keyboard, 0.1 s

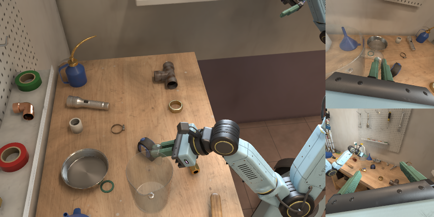R 370 554 1013, -82 7 -57, -56 -35 75, 110. L -26 744 528, -85 50 16, 21 4 98, 9. Camera 913, -1 73 68, 100 1 0

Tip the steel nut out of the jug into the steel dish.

L> r3 w1 i1 x9
